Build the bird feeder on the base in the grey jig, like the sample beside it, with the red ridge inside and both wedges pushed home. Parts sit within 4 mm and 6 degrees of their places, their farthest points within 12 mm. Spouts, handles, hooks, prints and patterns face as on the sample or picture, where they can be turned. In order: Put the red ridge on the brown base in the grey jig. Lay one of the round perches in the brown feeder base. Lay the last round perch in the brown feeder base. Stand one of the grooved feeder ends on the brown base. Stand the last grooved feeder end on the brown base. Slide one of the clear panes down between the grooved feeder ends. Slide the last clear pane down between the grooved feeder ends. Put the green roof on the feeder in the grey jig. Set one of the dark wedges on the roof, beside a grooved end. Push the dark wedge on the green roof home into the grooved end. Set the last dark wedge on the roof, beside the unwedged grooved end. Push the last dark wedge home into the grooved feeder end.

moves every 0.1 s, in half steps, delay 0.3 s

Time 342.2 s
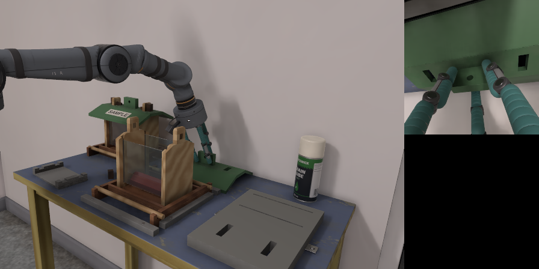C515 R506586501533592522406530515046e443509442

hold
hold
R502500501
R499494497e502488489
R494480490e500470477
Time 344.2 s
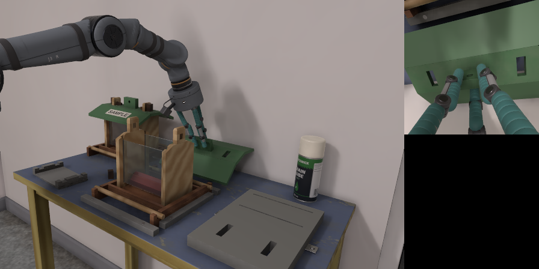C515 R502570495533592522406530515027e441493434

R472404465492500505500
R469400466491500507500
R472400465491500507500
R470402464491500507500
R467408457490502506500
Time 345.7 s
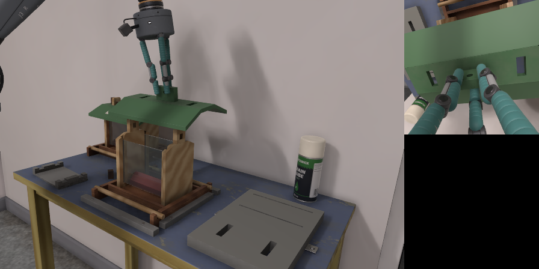C515 R473525458517599498402517509027e424456414

R498508496
hold
R500498500
hold
hold
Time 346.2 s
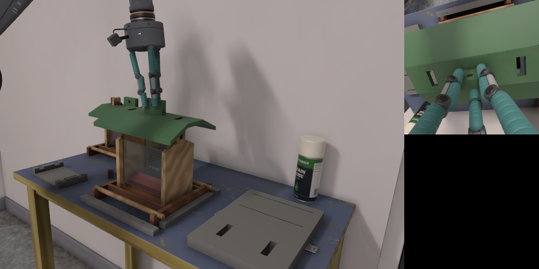C515 R468533452513599494401514508027e423455410

R500502500
R500504500
R500510500497500501500
R500514500
R500514500
R500514500
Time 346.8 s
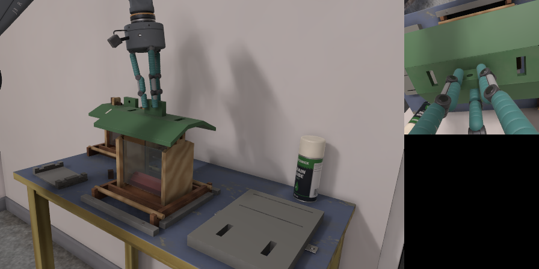C515 R468533452513599494401514508027e423455410

R498518499
R498524499
R500528500
R500528500
R500524500
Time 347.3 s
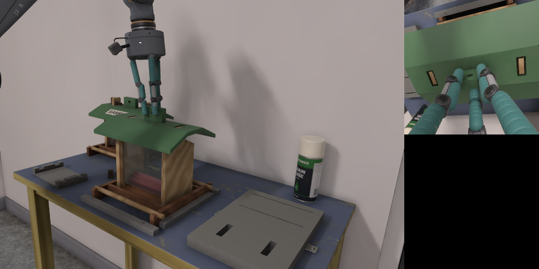C515 R468538452513599493401514508027e424456411

R500520500
R500514500
R500506500
R500502500
hold
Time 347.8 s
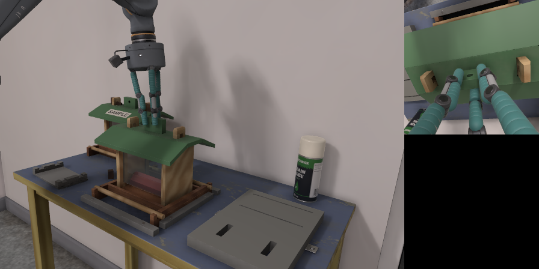C515 R468546453513599493401514508027e425457412

hold
R500500500
hold
hold
hold
R500498500
hold
hold
hold
R500500500500500500519
R500502500
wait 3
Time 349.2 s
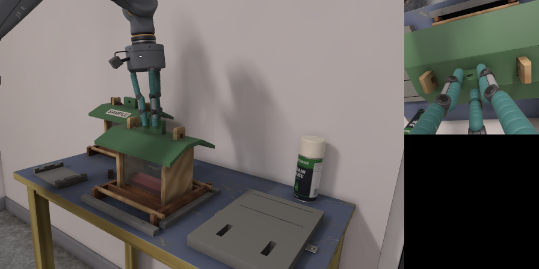C515 R468546452513599493401513508029e425458412

hold
R500498500
R500492500
R500482500
R500466500
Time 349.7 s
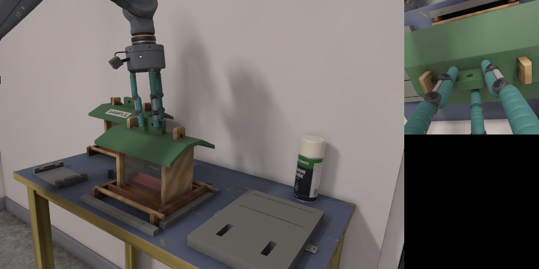C515 R468546453513599493401513508046e425458412

R499452502500502500500
R496446507500504500500
R490450517500506500500
R477464535502510501500
R467482552503516502500
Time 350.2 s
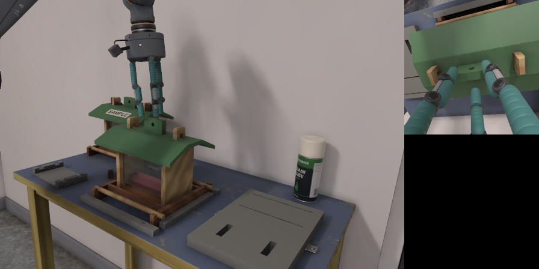C515 R468537453513599493401513509046e424456412

R458504568504524500500
R450520577506528501500
R446534580508530502500
R449542574508532502500
R448548572508534502500
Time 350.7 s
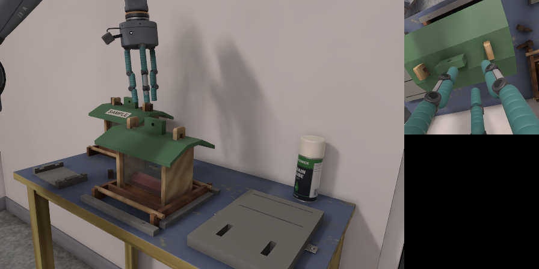C515 R460532466511599495404512525046e421457419

R449552570509534501500
R451556564508532502500
R456562555508532502500
R465574544508530502500
R469584533507528504500
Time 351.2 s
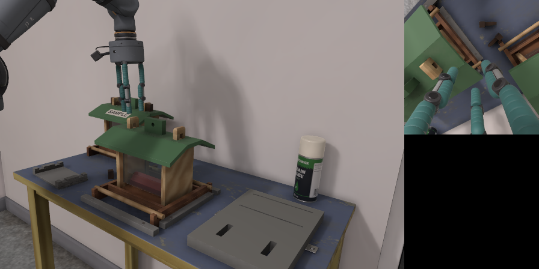C515 R444546487507600498418507556046e416464435

R474592524507526504500e504540516
R480592518508524502500
R483586513507522504500
R485572510505520503500
R489552507503514502500
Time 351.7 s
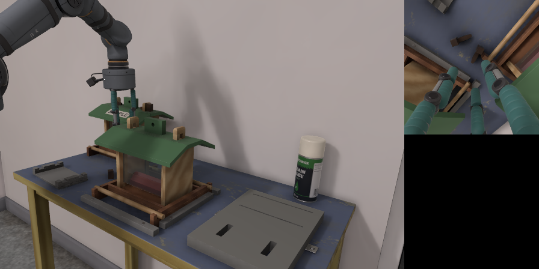C515 R436567496504600501433502575046e415472442

R495530504503508502500
R500512500
hold
hold
hold
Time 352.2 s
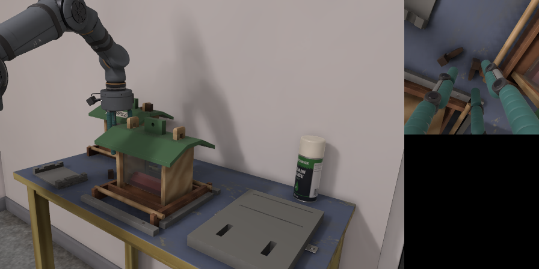C515 R433581498502600504444498583046e415480446

R499512502500500500488
R499524502
R497540501
R498548503
R499548502
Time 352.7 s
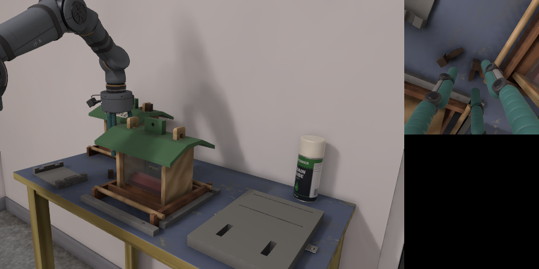C515 R433583498502600504444498583044e416481446

R499540502
R499528502503500499500
R501516503
hold
hold
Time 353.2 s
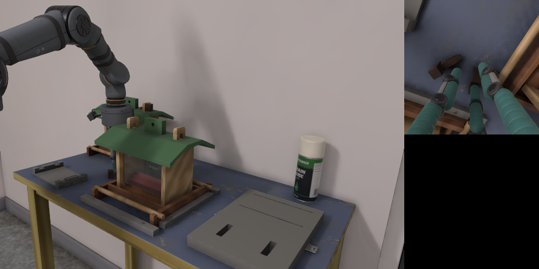C515 R433594499502600504444498583034e416488449

R500500500
hold
R500500500500500500476
hold
hold
hold
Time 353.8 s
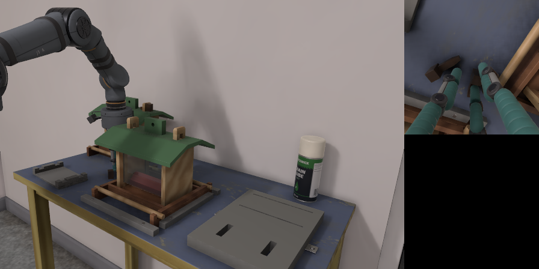C515 R433596499502600505444497583034e417489449

hold
hold
hold
hold
R500498500
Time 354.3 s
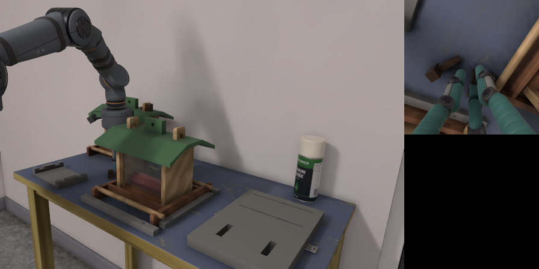C515 R433596499502600505444497583021e417489449

R498492499
R499484497
R499470497
R499456497
R497440494
